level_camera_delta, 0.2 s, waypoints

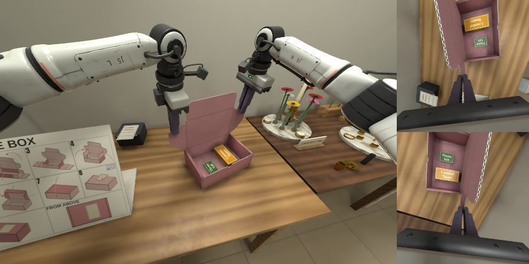R 188 281 514, -8 98 15, -46 -17 87, 6. L -84 281 369, -8 99 15, 46 17 -87, 5. Camera 487, 0 62 79, 100 0 0

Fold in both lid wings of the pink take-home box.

R506503491500500501494 L505504491500500500495
